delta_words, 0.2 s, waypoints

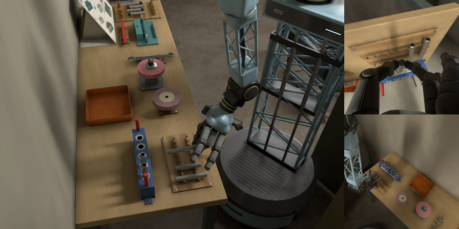R 84 949 791, -53 81 -25, 6 -26 -96, 10, tips 0 -18 175, 30 105 172, 0 15 177, -30 105 171. Camera 1884, -1 71 71, 100 1 0

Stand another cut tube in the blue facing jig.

R left 34 up 46 near 6 tipnear 8 cw 10 tipright 18 close 10t500525487i500494504m500461477r500490505
